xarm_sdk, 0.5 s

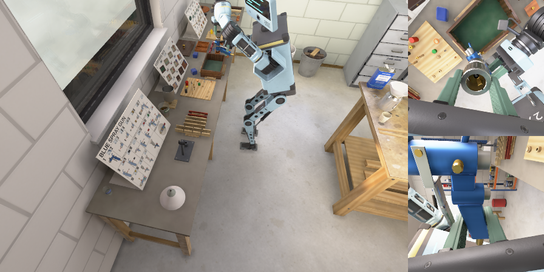R 360 -53 1046, -7 99 -8, 25 -6 -97, 28. L 438 -70 1198, 0 -1 -100, -83 -56 0, 44. Base. Camera 255 1608 2079, 10 -60 -79, -98 -18 1
right.set_servo_cartesian([359.6, -52.8, 1045.8, -94.4, -14.2, 5.2])
right.set_gripper_position(220)
left.set_servo_cartesian([438.1, -70.3, 1198.2, 179.7, -0.7, -56.0])
left.set_gripper_position(340)
base.move(0.0, 0.0, 0.0)

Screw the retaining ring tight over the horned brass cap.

right.set_servo_cartesian([359.4, -52.7, 1046.4, -94.5, -14.5, 5.2])
right.set_gripper_position(2)
left.set_servo_cartesian([438.2, -71.0, 1192.4, 179.7, -0.7, -56.0])
left.set_gripper_position(289)
base.move(0.0, 0.1, 0.0)
